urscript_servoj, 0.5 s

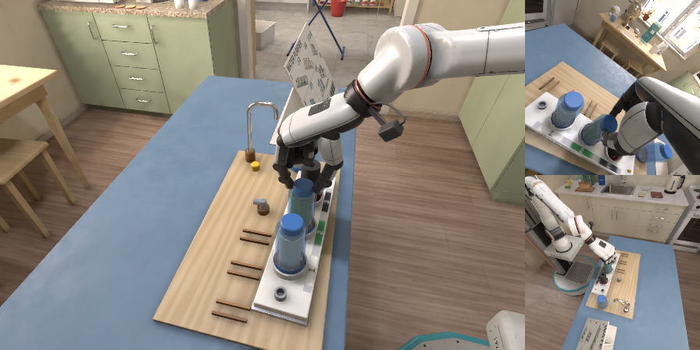R joints 25 1 107 12 46 -51, 599 -168 174, 0 0 -100, 100 0 0, 20, tips 21 38 176, 21 94 178, 9 64 89, -15 61 80, -31 60 72. Torso joints 366. Base. Camera 543 294 606, 22 -72 -66, -96 -28 -2
servoj([0.4376, 0.0213, 1.8732, 0.2025, 0.8074, -0.8893])
rq_move(217)
set_thumb([0.021, 0.038, 0.176])
set_index([0.021, 0.094, 0.178])
set_middle([0.009, 0.064, 0.089])
set_ring([-0.015, 0.061, 0.080])
set_little([-0.031, 0.060, 0.072])
set_torso([0.366])
set_base([0.000, 0.000, 0.0000])

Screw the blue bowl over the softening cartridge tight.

servoj([0.2975, -0.0341, 1.9322, -0.3549, 0.7059, 0.0940])
rq_move(246)
set_thumb([0.024, 0.059, 0.170])
set_index([0.024, 0.073, 0.172])
set_ring([-0.015, 0.062, 0.079])
set_little([-0.030, 0.060, 0.072])
set_base([0.000, 0.000, 0.0001])
